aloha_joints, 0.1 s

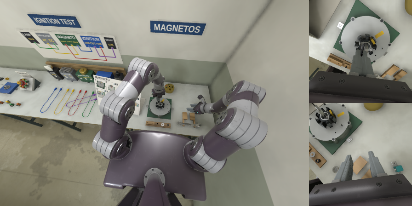R joints 30 27 60 82 85 38 20, 428 -242 934, 39 48 -79, 77 -64 -1, 40. L joints -21 42 27 80 1 32 -138, 466 29 959, -1 0 -100, 37 -93 0, 3. Torso joints 829. Base. Camera 9 6 1688, 49 6 -87, 11 -99 0
[-0.370, 0.728, 0.468, 1.400, 0.014, 0.553, -2.403, 0.04, 0.515, 0.465, 1.046, 1.427, 1.481, 0.656, 0.345, 0.43, 0.829, 0.000, 0.000, 0.000]

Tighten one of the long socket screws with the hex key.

[-0.368, 0.724, 0.476, 1.404, 0.016, 0.538, -2.817, 0.00, 0.515, 0.465, 1.045, 1.427, 1.480, 0.656, 0.346, 0.43, 0.829, 0.000, 0.000, 0.000]
